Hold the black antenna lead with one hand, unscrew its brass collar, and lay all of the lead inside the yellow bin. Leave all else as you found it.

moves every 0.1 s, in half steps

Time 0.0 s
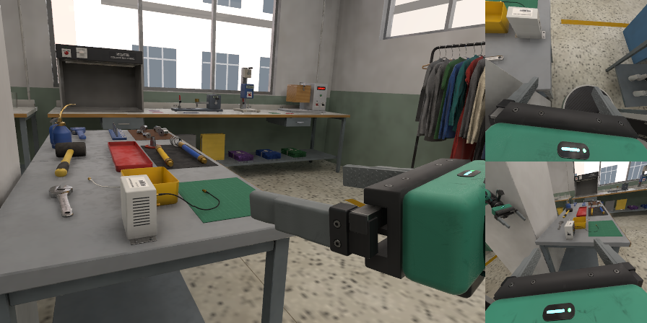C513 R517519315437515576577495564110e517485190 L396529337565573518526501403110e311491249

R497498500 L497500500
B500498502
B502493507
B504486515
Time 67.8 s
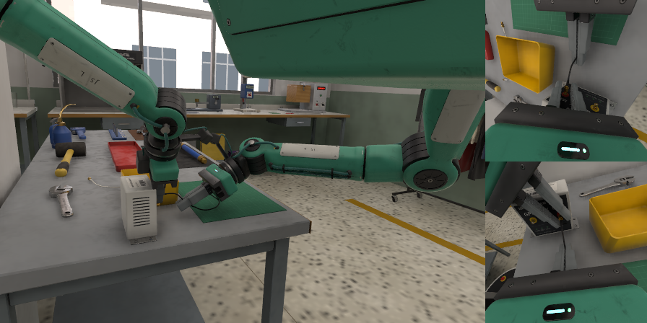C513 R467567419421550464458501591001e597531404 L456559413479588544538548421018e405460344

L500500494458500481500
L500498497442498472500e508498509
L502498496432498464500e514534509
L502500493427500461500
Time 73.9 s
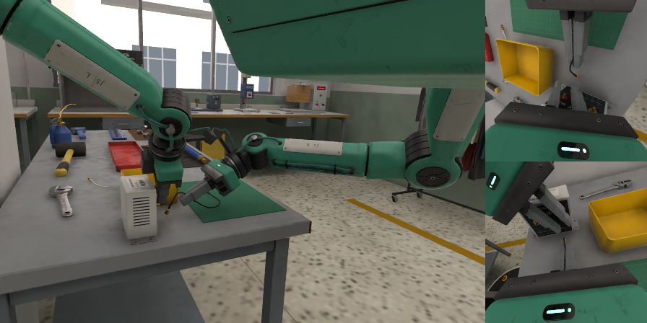C513 R468563419421550464458501591001e598529405 L458559414479588544538548421020e407460345

R501490504 L505472485
R502478509 L507452475
R503462519 L509436465
R504444529 L502428458e477452478
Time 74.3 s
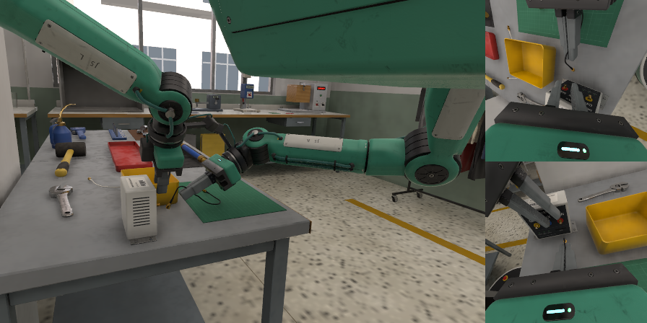C513 R469559422421550464458501591001e599528407 L460550409479587544538549421020e403455342

R505428538501502499500 L491428454e473446470
R507416543500504497500 L484436455e470450465
R506404546502508496500 L478448461
R505398547500510494500e498468542 L479466471
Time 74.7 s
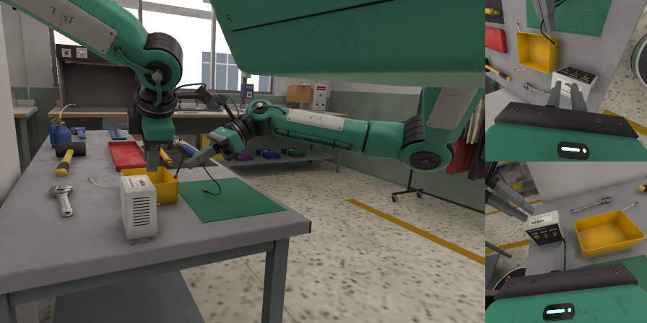C513 R470542431421552467462501592001e600521415 L456537400479587544538549421020e397444335

R506398548500514492500e495466542 L486484485
R505398547499518490500e492462542
R501398548500520489500
R493406539501524486500
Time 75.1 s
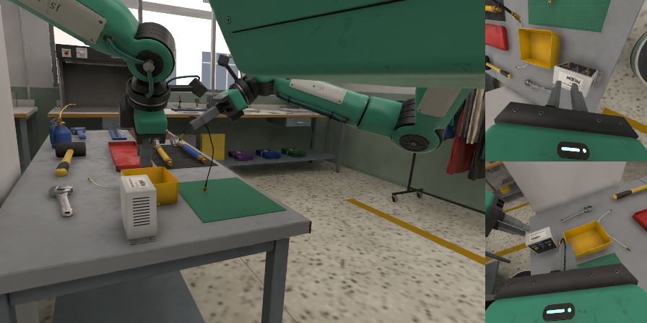C513 R471520442421557476474503596001e599513424 L455535399479587544538548421020e396443333

R480418532501528486500 L500498497
R468434524501530483500
R455450516501530483500
R444466513501532483500
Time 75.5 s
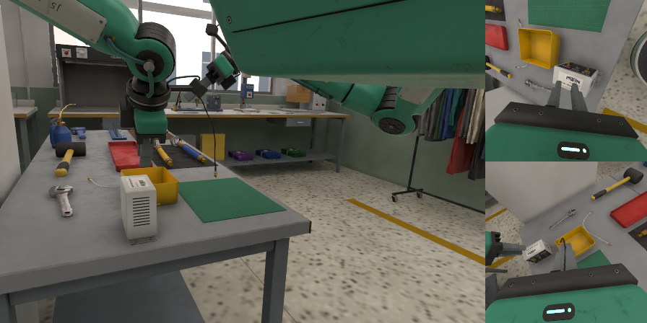C513 R465505448425566493495505600001e589506432 L455535399479587544538548421020e396443333

R433482513501532483500
R424492512499532482500
R416498515499532482500
R413500515501530483500
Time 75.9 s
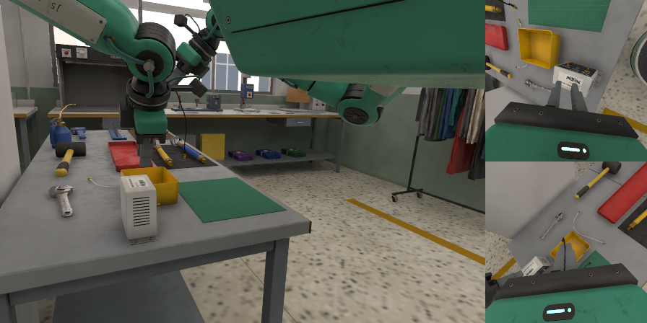C513 R449503452435575509520505598001e568501435 L455535399479587544538548421020e396443333

R416500512502528485500e389476488
R426498511502524487500
R437498509500522489500
R449500509500518492500
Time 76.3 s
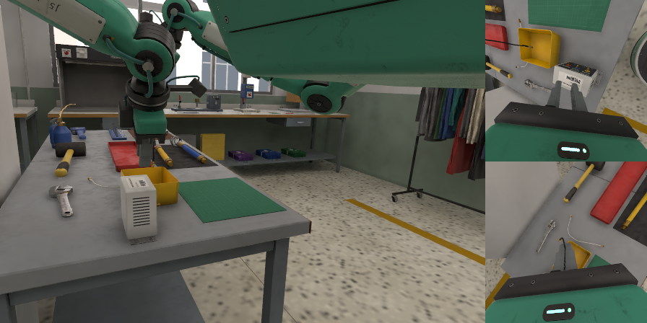C513 R432503455446582521538502592001e547495433 L454535399479587544538549421020e396443333

R459500505502514493500
R471498504500510494500
R483498502500506497500
R490498501501504499500
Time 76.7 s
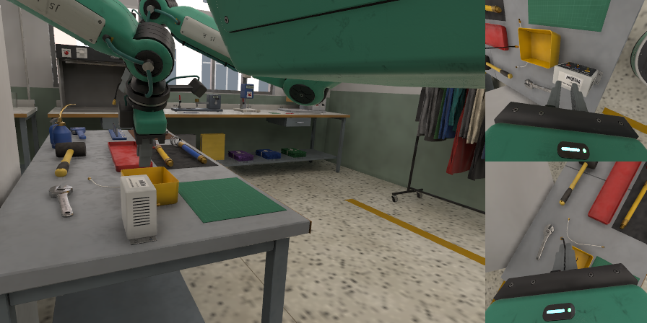C513 R425503456451584525546500589001e538491431 L454535399479587544538549421020e396443333

hold
hold
hold
hold
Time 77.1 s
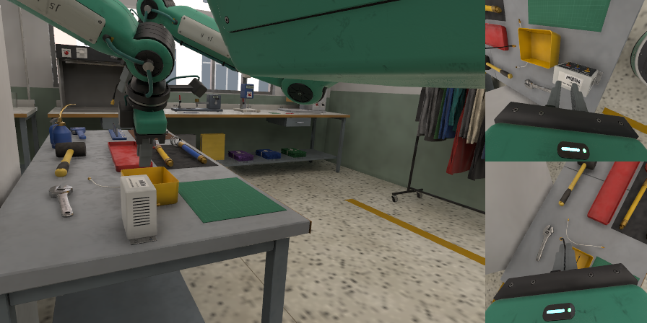C513 R424503457452584526546500589001e537491431 L454535399479587544538549421020e396443333

hold
R504498499
L503498500
hold
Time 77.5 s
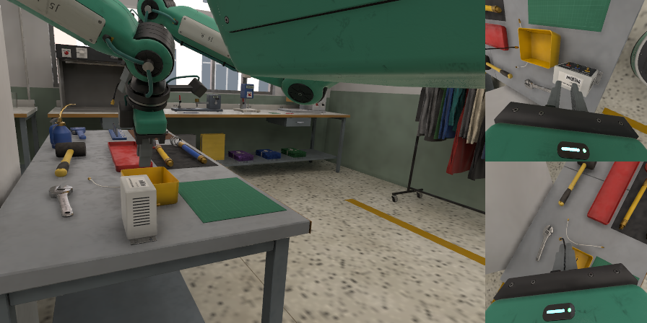C513 R424504457452584526546500589001e538491431 L454535399479587544538549421020e396443333

hold
hold
hold
hold
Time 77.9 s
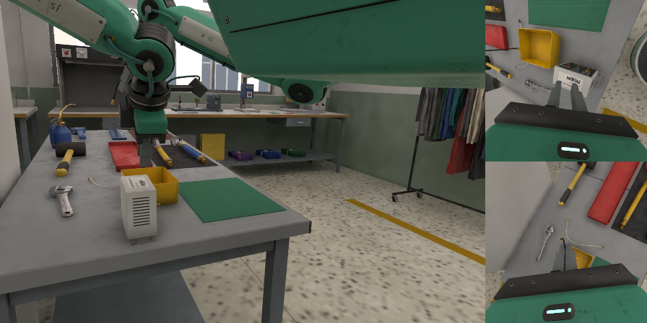C513 R425504457452584526546500589001e538491431 L455535399479587544538549421020e396443333

hold
hold
hold
hold
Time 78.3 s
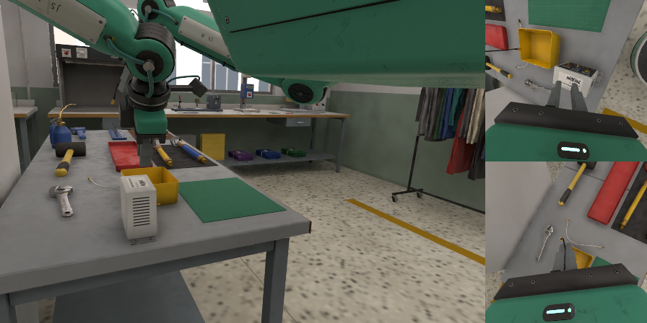C513 R425504457452584526546500589001e538491431 L455535399479587544538549421020e396443333

R497512500
R491528502
R487540507
R483544508
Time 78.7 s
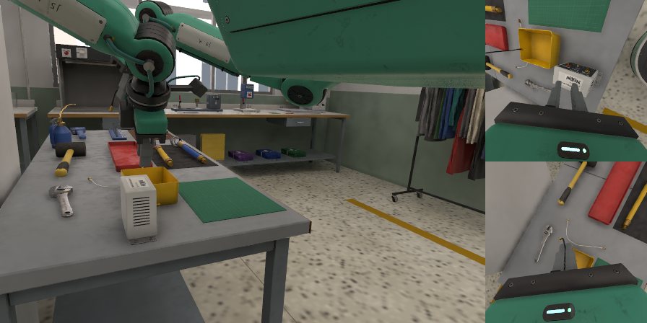C513 R423509458452584526546500589001e537492430 L455535399479587544538549421020e396443333

R483548505
R486550502
R494548497
R503546489
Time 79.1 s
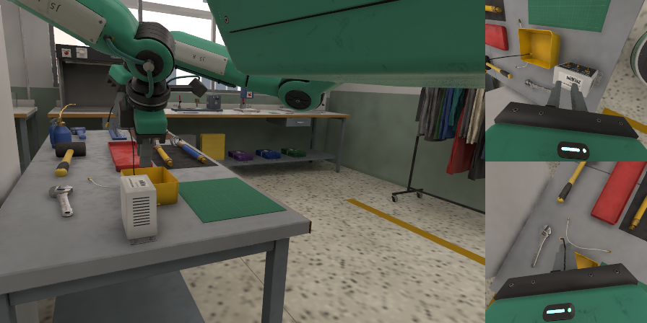C513 R419520458452584525546500589001e535495427 L455535399479587544538549421020e396443333

R521540478
R535534470500502500500e530538491
R547530465
R554532461
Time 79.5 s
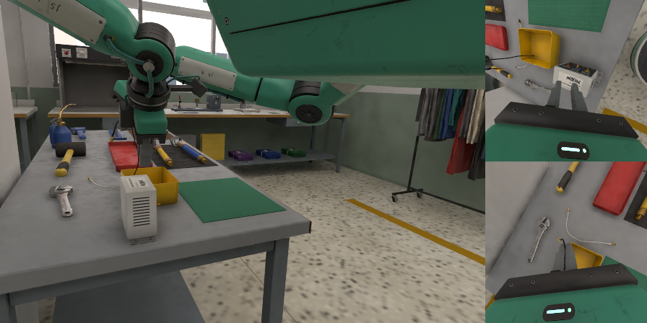C513 R425528453452584526547499588001e542503426 L455535399479587544538549421020e396443333

R557534461
R557540470500502500500
R552548482
R544554492499502499500
